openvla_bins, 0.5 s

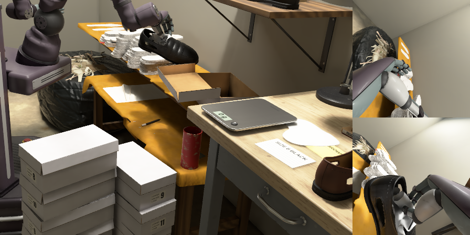R -50 -347 1854, 35 53 77, -9 -80 60, 0, tips 19 29 139, 22 46 143, 4 42 141, -12 41 134, -27 45 121. L -600 -587 2268, 95 -21 24, 26 7 -96, 114, tips 15 24 137, 21 -109 141, 4 -109 141, -13 -110 136, -28 -111 118. Camera 829, 8 -92 -40

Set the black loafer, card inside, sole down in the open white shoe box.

215 123 132 120 196 129 0 128 128 128 128 128 128 128 128 128 128 128 128 128 128 128 128 128 128 128 128 128 255 128 128 128 128 128 128 128 128 128 128 128 128 128 128 128
